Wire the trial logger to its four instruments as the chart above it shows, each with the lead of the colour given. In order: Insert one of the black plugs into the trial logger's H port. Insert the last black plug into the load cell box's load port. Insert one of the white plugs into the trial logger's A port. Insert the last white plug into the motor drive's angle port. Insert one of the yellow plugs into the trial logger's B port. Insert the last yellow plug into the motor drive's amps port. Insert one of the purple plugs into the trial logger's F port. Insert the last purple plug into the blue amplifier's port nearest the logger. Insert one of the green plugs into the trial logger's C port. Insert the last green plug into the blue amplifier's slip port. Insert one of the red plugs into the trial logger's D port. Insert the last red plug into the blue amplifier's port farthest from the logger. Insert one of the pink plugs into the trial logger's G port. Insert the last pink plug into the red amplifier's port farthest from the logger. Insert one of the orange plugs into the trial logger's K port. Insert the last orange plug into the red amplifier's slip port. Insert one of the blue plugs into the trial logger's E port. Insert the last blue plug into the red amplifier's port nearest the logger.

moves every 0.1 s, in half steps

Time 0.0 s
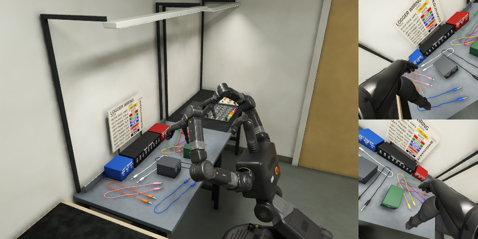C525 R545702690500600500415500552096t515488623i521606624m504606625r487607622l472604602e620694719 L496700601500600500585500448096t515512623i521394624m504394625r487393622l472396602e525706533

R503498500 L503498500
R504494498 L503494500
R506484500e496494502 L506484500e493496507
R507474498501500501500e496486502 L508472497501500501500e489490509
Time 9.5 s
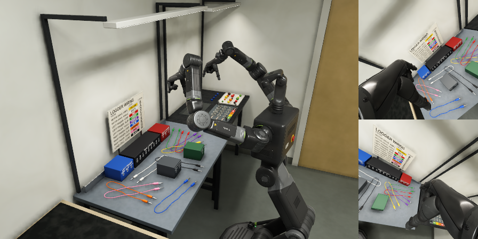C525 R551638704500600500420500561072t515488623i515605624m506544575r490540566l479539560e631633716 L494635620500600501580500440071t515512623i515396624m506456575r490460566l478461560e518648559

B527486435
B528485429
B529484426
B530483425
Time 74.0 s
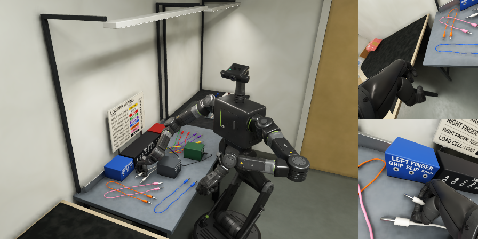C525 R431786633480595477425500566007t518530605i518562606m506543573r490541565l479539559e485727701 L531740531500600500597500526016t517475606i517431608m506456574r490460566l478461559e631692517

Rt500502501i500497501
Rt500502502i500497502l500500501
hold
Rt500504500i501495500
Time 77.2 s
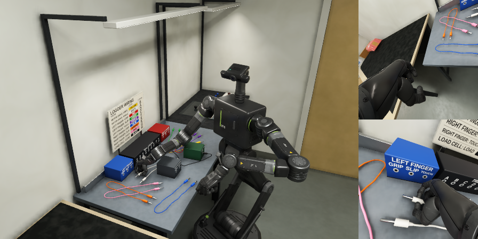C525 R431785633480595477425500567001t518534606i522557608m506545563r490543556l478542551e504747692 L531740531500600500597500526016t517475606i517431608m506456574r490460566l478461559e631692517

hold
hold
hold
Re492494506
R499498501e474478517
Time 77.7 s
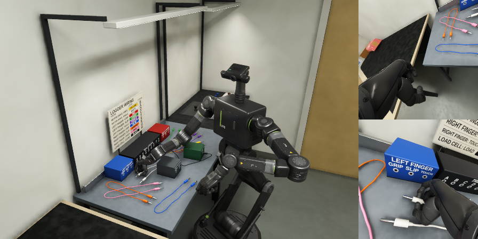C525 R431785633480595477425500566001t518534606i522557608m506545563r490543556l478542551e504747693 L531740531500600500597500526016t517475606i517431608m506456574r490460566l478461559e631692517

Re457464526
Rt503512494i499488492e453458528
Rt503512495e454456524
Rt503511495e456454522
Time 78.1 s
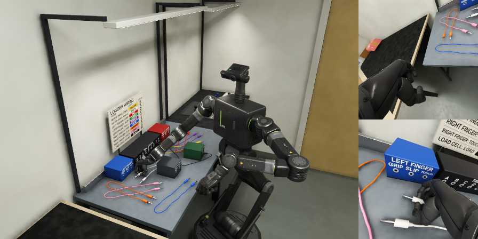C525 R431785633479595477425500567001t519534606i521557608m506545563r490543556l478542551e495739698 L531740531500600500597500526016t517475606i517431608m506456574r490460566l478461559e631692517

Rt502510495i499489493e457452518
Re460452512
Rt502513494i501487493e462450509
Ri503488493e463450505
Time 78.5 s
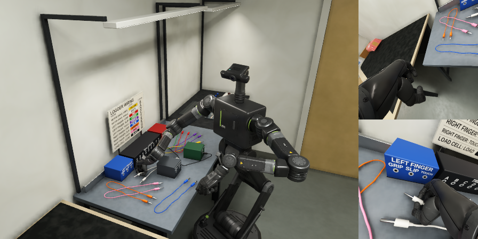C525 R431785633479595477425500567002t520534606i519557607m506545563r490543556l478542551e487729701 L531740531500600499597500526016t517475606i517431608m506456574r490460566l478461559e631692517

Rt501510496i502490495e466450502
Rt501510495e467450497
Re471452496
hold
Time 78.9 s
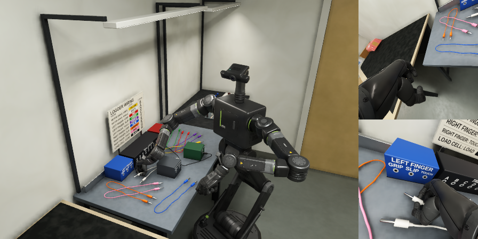C525 R430785633479595477425500567002t520534606i519557608m506545563r490543556l478542551e481720700 L531740531500600499597500526016t517475606i517431608m506456574r490460566l478461559e631692517

hold
hold
R501494501
R501488501
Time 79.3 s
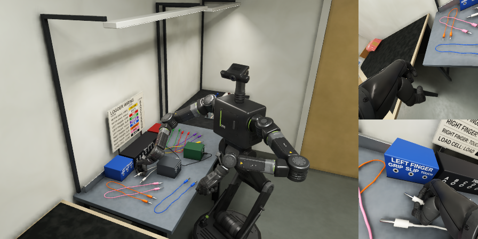C525 R431785633480595477425500567002t520534606i519557608m506545563r490543556l478542551e480718700 L531740531500600500597500526016t517475606i517431608m506456574r490460566l478461559e631691517

R503474500
R506462500
R507444498e488474508
R508426497
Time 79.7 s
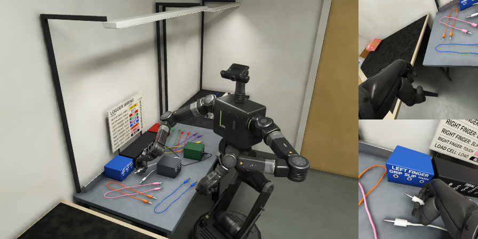C525 R431776633479595477425500567002t520534606i519557608m506545563r490543556l478542551e479716702 L531740531500600500597500526016t517475606i517431608m506456574r490460566l478461559e631692517

R506408497t501512495i502489493
R503400500
R497404503t501514493i503487492
R495418506t501516491i503485490e489464506
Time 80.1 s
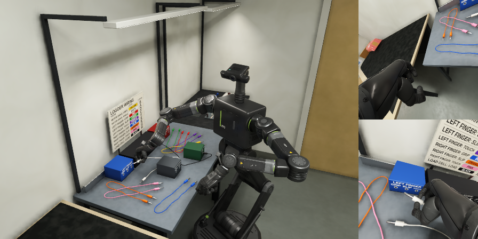C525 R432757633480595477425500567001t520534606i518557608m506545563r490543556l478542551e476709704 L531740531500600500597500526016t517475606i517431608m506456574r490460566l478461559e631692517

R493438507
R496458504t500511495i502489494m500501499l500501499
R497480503t501510496
Ri502490494
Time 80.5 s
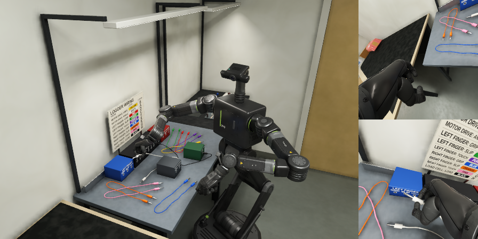C525 R431750633480595477425500566002t519534606i518557608m506546562r490543555l478542550e475705705 L531740531500600500597500526016t517475606i517431608m506456574r490460566l478461559e631691517

hold
R501496501
hold
hold
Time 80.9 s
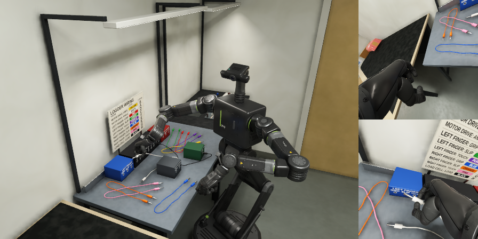C525 R431750633480595477425500566002t519534606i519557608m506546562r490543555l478543550e475704705 L531740531500600500597500526016t517475606i517431608m506456574r490460566l478461559e631691517

B501503498
B505511494
B509522489
B514533483
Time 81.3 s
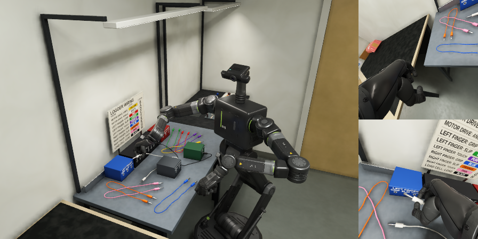C525 R431750633479595477427501568002t519534606i519557608m506546562r490543555l478543550e477704702 L530739529500600499597500524016t517475606i517431608m506456574r490460566l478461559e630691511

B518542478
B522550474
B524555472
B525559470
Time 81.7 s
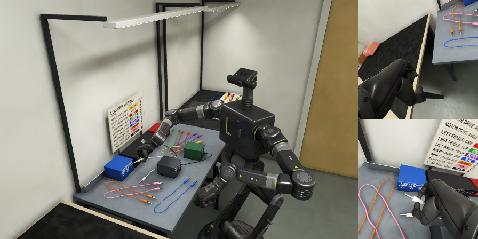C525 R436750619477595479433500574002t519534606i519557608m506546562r490543555l478543550e486704687 L525740507500600500599500516016t517475606i517431608m506456574r490460566l478461559e624691486

R499500501 B526559469
B526558469
B524556471
B521550474
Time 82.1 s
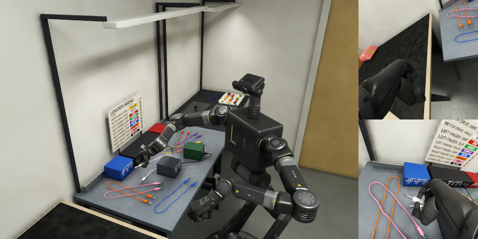C525 R439750605476595482440500580002t519534606i519557608m506546562r490543555l478543550e495704669 L518740486500600500600500507016t517475606i517431608m506456574r490460566l478461559e615691457

B519544477
B515534482
B511525487
B505514493
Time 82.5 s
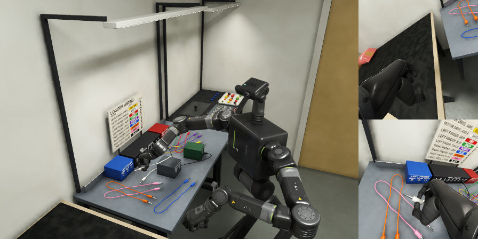C525 R440750598475595483444500583002t519534606i519557608m506546562r490543555l478543550e500704658 L513740475500600500600500502016t517475606i517431608m506456574r490460566l478461559e607691438

hold
hold
hold
hold
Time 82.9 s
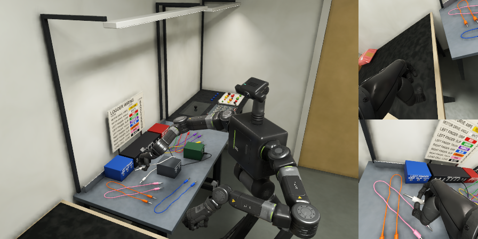C525 R440750599475595482444500583002t519534606i519557608m506546562r490543555l478543550e501704657 L513739476500600499600500502016t517475606i517431608m506456574r490460566l478461559e607691437

hold
hold
hold
hold
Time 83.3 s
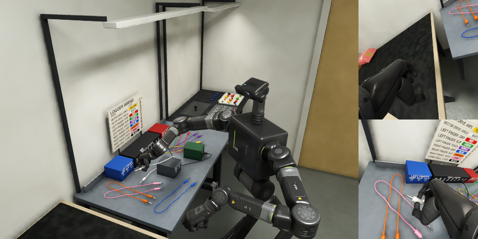C525 R440750598475595483444500583002t519534606i519557608m506546562r490543555l478543550e501705657 L513740475500600500600500502016t517475606i517431608m506456574r490460566l478461559e607691437

hold
R501500514499506499500
R500502527497514497500
R498506550494524495500
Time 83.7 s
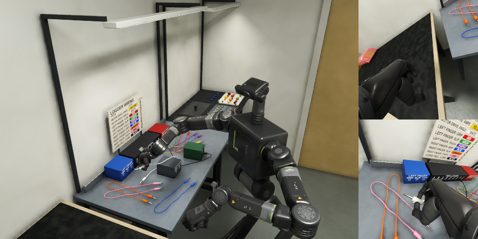C525 R440750602475595483449502586002t519534606i519557608m506546562r490543555l478543550e501705658 L513740475500600500600500502016t517475606i517431608m506456574r490460566l478461559e607691437

R498508571490534493500
R498508592485546492500
R496506609483554495500
R498508616480556498500e530488551
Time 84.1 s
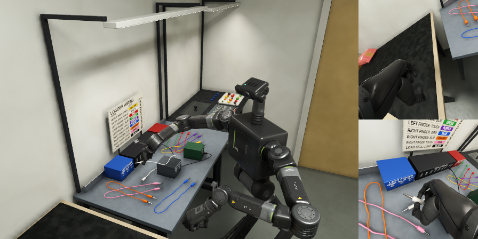C525 R439752621473594481480513597002t519534606i519557608m506546562r490543555l478543550e505705665 L513740475500600500600500502016t517475606i517431608m506456574r490460566l478461559e607691437

R499512615480558501500e531488549
R504524606482558502500e531492544
R512540594482558502500
R515556576483552504500t500512493i501489493m500499501l501499501
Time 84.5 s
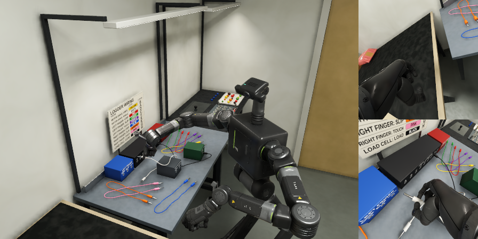C525 R439758640465592481515525596002t519534606i519557608m506546562r490543555l478543550e512703674 L513740475500600500600500502016t517475606i517431608m506456574r490460566l478461559e607691437

R516566560486544504500t500511494i501490494
R512566543490532502500t500512494i502489494
R506560532493522502500t501511495i502490495
R501550517494512500500
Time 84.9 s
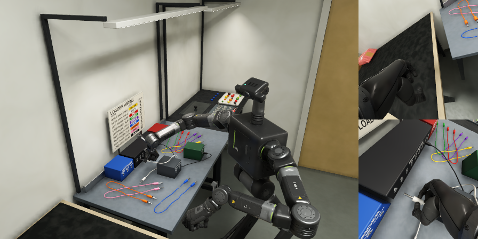C525 R441772650459589483538534586002t519534606i518557608m506545563r490543556l478542551e515707677 L513740475500600499600500502016t517475606i517431608m506456574r490460566l478461559e607691437

R498536509i502490494
R496522504
R497514503
hold
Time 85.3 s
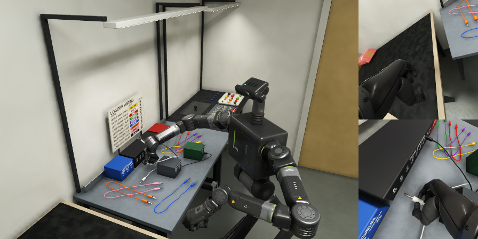C525 R440777651459589483539534585002t519534606i518557608m506545563r490543556l478542551e515709675 L513740475500600499600500502016t517475606i517431608m506456574r490460566l478461559e607691437

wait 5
R501498499
hold
R497498500
R488498505500498503500
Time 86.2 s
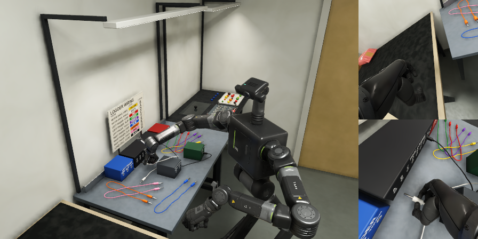C525 R440777651459589483539534585002t519534606i518557608m506545563r490543556l478542551e515709675 L513740475500600499600500502016t517475606i517431608m506456574r490460566l478461559e607691437

R481498507
R481496507502498504500
R482496505
R485496505501498501500
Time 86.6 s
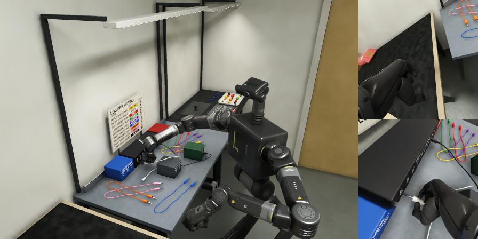C525 R435777653457589483537534586002t519534606i518557608m506545563r490543556l478542551e514710674 L513740475500600499600500502016t517475606i517431608m506456574r490460566l478461559e607691437

R486498506
R488498508
R490498508
hold
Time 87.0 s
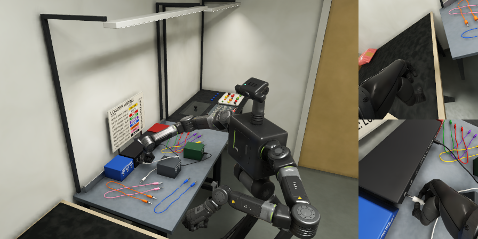C525 R433777654457589483537534586002t519534606i518557608m506545563r490543556l478542551e513710672 L513740475500600499600500502016t517475606i517431608m506456574r490460566l478461559e607691437

hold
hold
R501498499
hold
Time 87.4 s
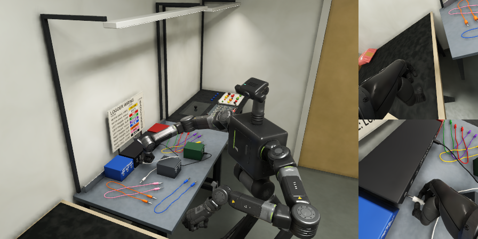C525 R433777654457589483537534586002t519534606i518557608m506545563r490543556l478542551e513710672 L513740475500600499600500502016t517475606i517431608m506456574r490460566l478461559e607691437

hold
R500496497
hold
hold
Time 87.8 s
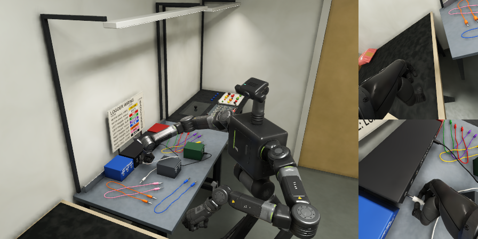C525 R433777654457589483537534586002t519534606i518557608m506545563r490543556l478542551e513710672 L513740475500600499600500502016t517475606i517431608m506456574r490460566l478461559e607691437

hold
R499498501
R494500503t499511494
R489498506
R485496508
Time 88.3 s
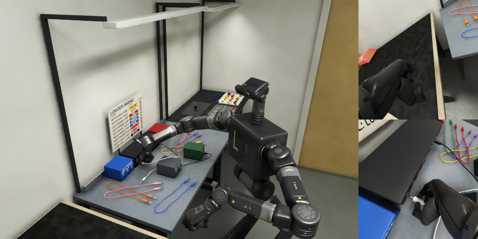C525 R431777655458589483537534586002t518534606i518557608m506545563r490543556l478542551e512710671 L513740475500600499600500502016t517475606i517431608m506456574r490460566l478461559e607691437

R481496510t501511494i502488493
R478496510t502514493i503486492
R478496510t502516491i503484490
R475496513t503518490i504482488
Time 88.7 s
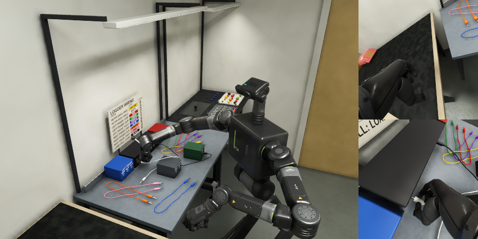C525 R428777656458589483537534586001t516535605i519557607m506545563r490543556l478542551e511710669 L514740475500600500600500502016t517475606i517431608m506456574r490460566l478461559e607691437

R472496513t504520489i504480487
R472496513t505521487i505478485
R478496510
Rt505521487
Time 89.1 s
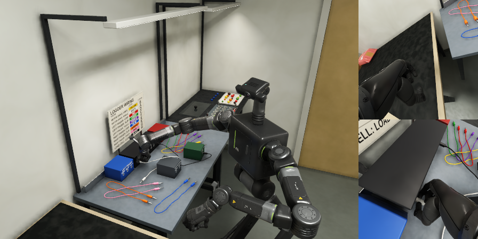C525 R426777657458589483537534586000t515536605i518558607m506545563r490543556l478542551e509711667 L514740475500600500600500502016t517475606i517431608m506456574r490460566l478461559e607691437

hold
hold
R496494502
R504494498
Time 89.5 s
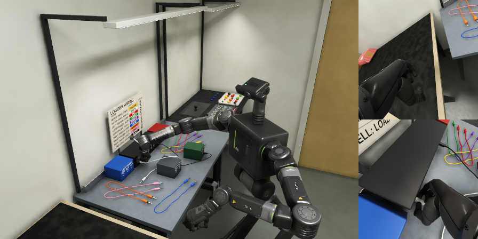C525 R426777657457589484537534586000t516536605i518558608m506545563r490543556l478542551e509711667 L513740475500600500600500502016t517475606i517431608m506456574r490460566l478461559e607691437

R506496497
hold
hold
hold
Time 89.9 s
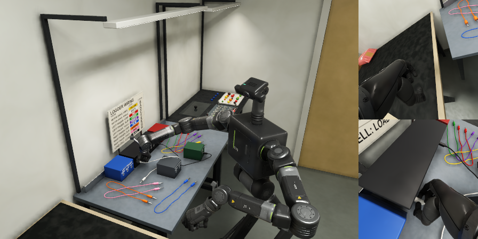C525 R426777657457589483537534586000t516536605i518557608m506545563r490543556l478542551e510711668 L513740475500600499600500502016t517475606i517431608m506456574r490460566l478461559e607691437

Rt502512494i503488493
Rt499500500i500499500
Rt500499500i499500500
Rt500498500i499500500
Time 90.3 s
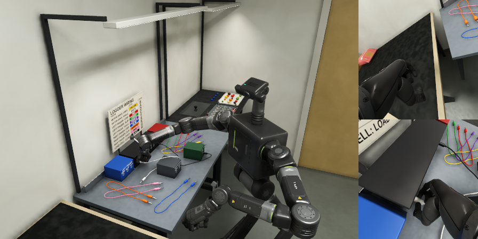C525 R427777657457589483537534586003t516534606i518560609m506545563r490543556l478542551e510710668 L513740475500600499600500502016t517475606i517431608m506456574r490460566l478461559e607691437

Rt500498500i499501499
Rt500497501i500501499
Rt500493502i499506499m500499504r500498504l500499503
Rt501496500i499506499m500498507
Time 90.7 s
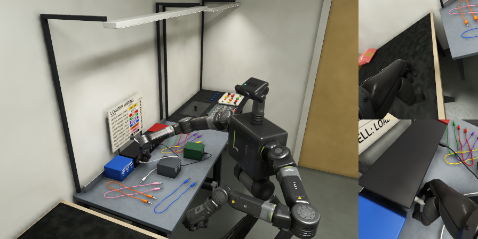C525 R426777657457589483537534586010t516529607i518564608m506544565r490542558l478541552e510710668 L513740475500600499600500502016t517475606i517431608m506456574r490460566l478461559e607691437

Rm500498507r500498507l501498506
Ri500501500m500500506r500500504l501499504
R503494500m500501504r500500504l500500503
R504486501m500501503r500500502l500500502e499488507
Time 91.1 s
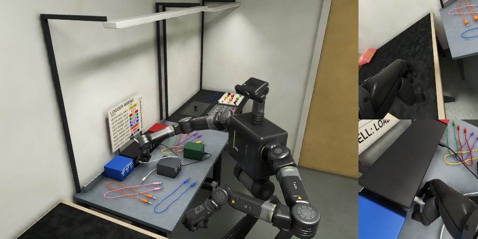C525 R427776657457589483537534586011t517528606i517566608m506543573r490541563l478540557e510710668 L513740475500600499600500502016t517475606i517431608m506456574r490460566l478461559e607691437

R507472498r500500502
R508458497
R511444494t500496500i500503500m500500501r500499501l500500501
R514432494r500499501
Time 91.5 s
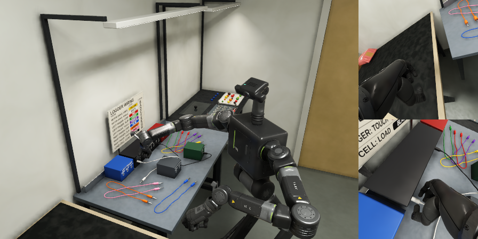C525 R428769656457589483537534586012t517528606i518567608m506544574r490541565l478539559e511707671 L513740475500600499600500502016t517475606i517431608m506456574r490460566l478461559e607691437

R518432492t500497500
R517436493r500500501
R512450495
R508466497
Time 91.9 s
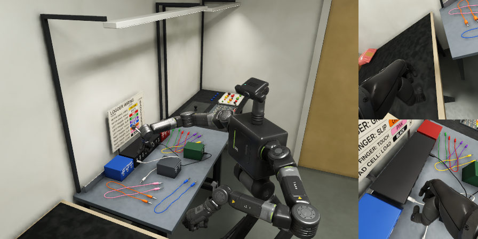C525 R431757655457589483537534587016t517525606i518569608m506544574r490540566l478539559e512703675 L513740475500600499600500502016t517475606i517431608m506456574r490460566l478461559e607691437

R506480497
hold
R500496500501502501500
hold
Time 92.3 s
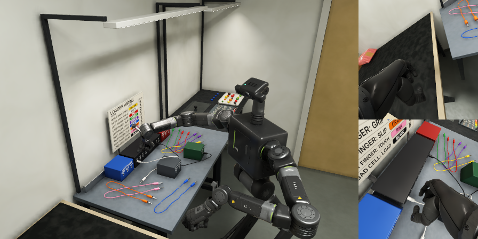C525 R431755655457589484537534586016t517525606i518569608m506544574r490540566l478540559e512702675 L513740475500600499600500502016t517475606i517431608m506456574r490460566l478461559e607691437

R501498499500500500500
hold
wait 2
B501500495
B503500487
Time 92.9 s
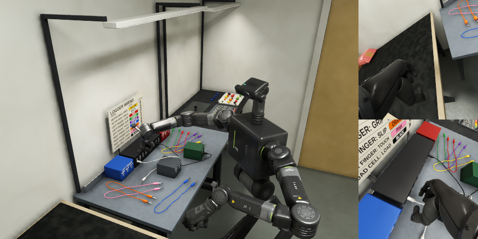C525 R432755655457589484537534586016t517525606i518569608m506544574r490540566l478540559e512702675 L513740475500600499600500501016t517475606i517431608m506456574r490460566l478461559e606691437

R501498501 B505501478
B506501469
B508501461
B510501453
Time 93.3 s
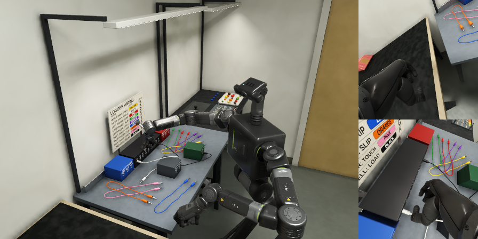C525 R436755666456589487544534583016t517525606i518569608m506544574r490540566l478540559e519702681 L504740481500600500600500494016t517475606i517431608m506456574r490460566l478461559e592691435

B511502445
B512502439
B514501432
B515501428
